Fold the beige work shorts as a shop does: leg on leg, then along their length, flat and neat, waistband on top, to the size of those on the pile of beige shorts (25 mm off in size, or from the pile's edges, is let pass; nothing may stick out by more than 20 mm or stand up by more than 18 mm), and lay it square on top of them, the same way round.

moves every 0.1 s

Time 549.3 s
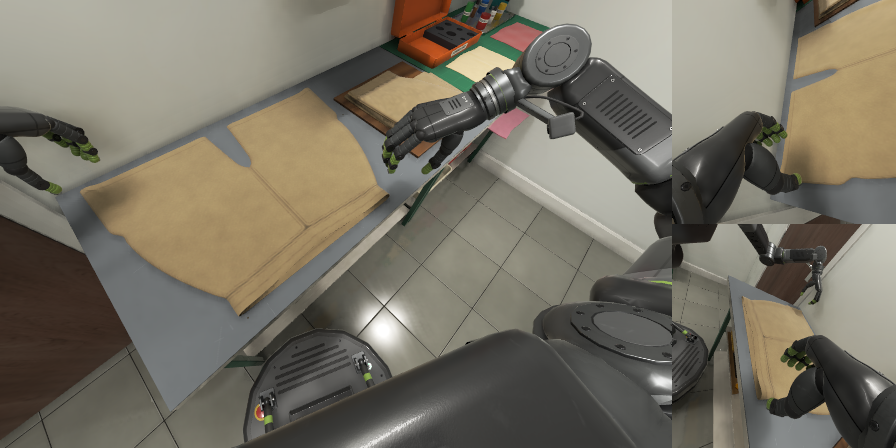C559 R538580325480598495403480484060t515509625i521584625m504584625r488585622l473587609e625556283 L392582316500600500471500404060t515490625i521416625m504415625r488415621l472413609e378577230 E480550

R467503490500486500500e478514530
R469501490501486498500e477508530
R471499490502486497500e476504529
R473498490502486497500e476500527
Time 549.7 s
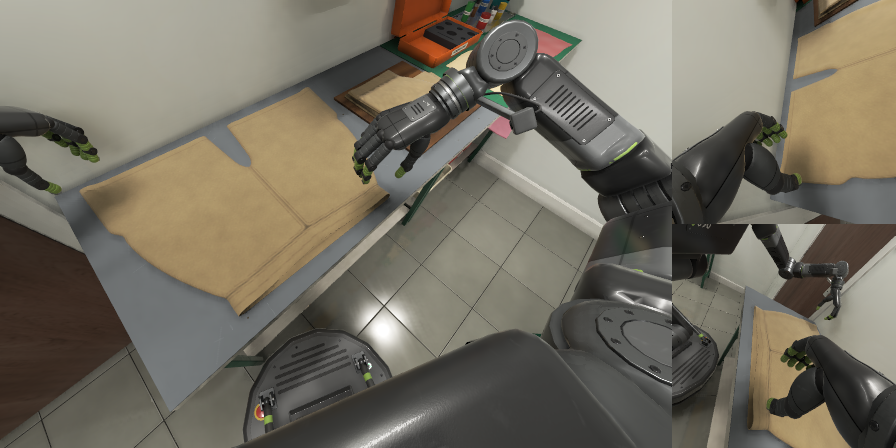C560 R526581321484598492408482465060t515509625i521584625m504584625r488585622l473587609e616559295 L392582316500600500471500404060t515490625i521416625m504415625r488415621l472413609e379577230 E480550

R475498490503487496500e477497525
R478498490503489495500e479494522
R482497491504490495500e479493520
R485497492504491496500e481492517
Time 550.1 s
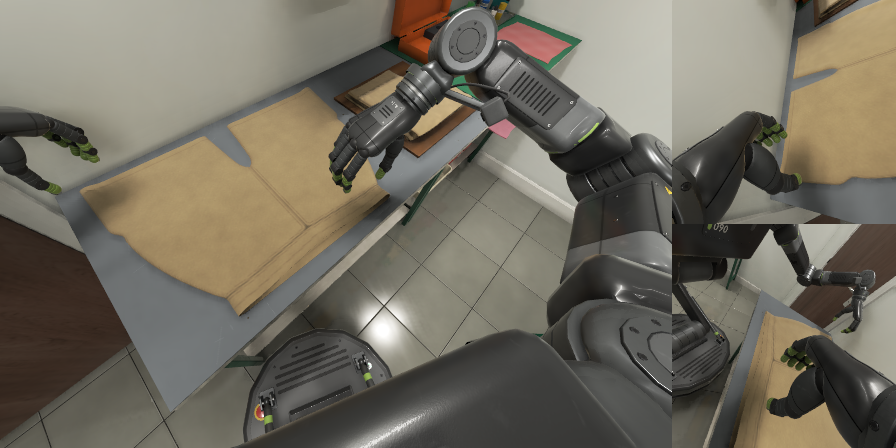C560 R517580317491599494414490450060t515509625i521584625m504584625r488585622l473587609e607557304 L392582316500600500471500404060t515490625i521416625m504415625r488415621l472413609e379577230 E480550

R487497493504491496500e483491515
R489498494503493496500e486491512
R491497496503494496500e487492510
R494498496502496497500e491494507
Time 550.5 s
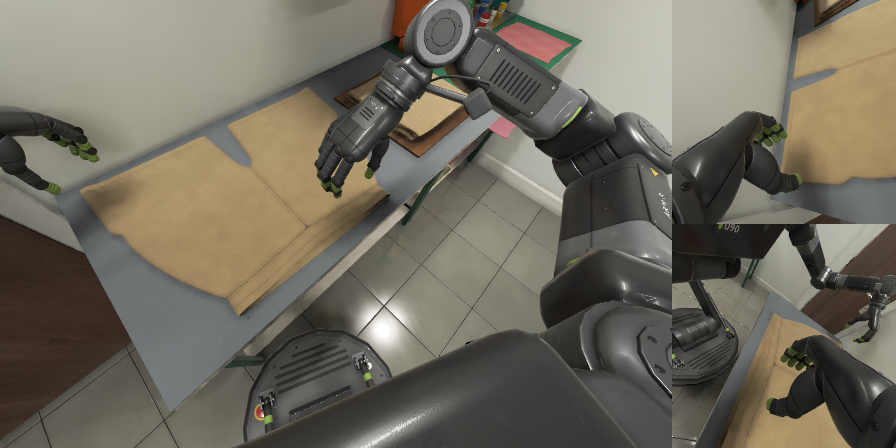C560 R513580315498600498420497441060t515509625i521584625m504584625r488585622l473587609e601554309 L392582316500600500471500404060t515490625i521416625m504415625r488415621l472413609e379577230 E480550

R496498497502497498500
R498499498501498499500
hold
hold
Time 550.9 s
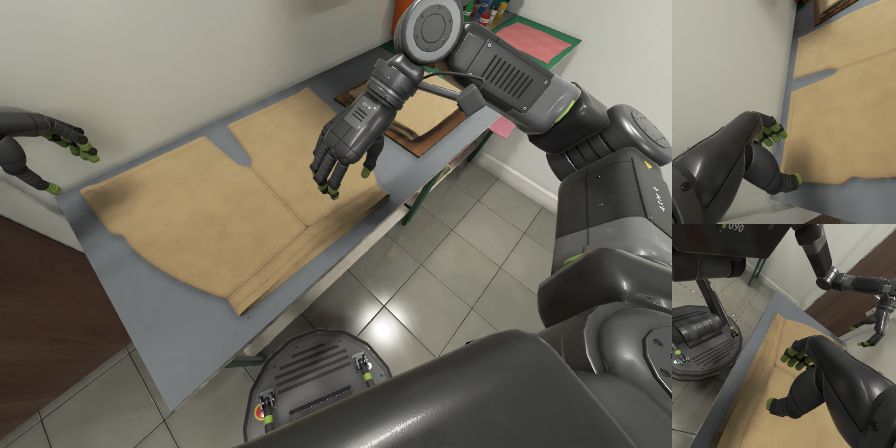C560 R512580315500600500422500438060t515509625i521584625m504584625r488585622l473587609e599553310 L392582316500600500471500404060t515490625i521416625m504415625r488415621l472413609e379577230 E480550

hold
hold
hold
R501499499
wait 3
L500499499
R500499499 L499499498 B500500499
R498499498 L498499496 B500499498
R497499498500499500500 L497498495500499500500 B501499496
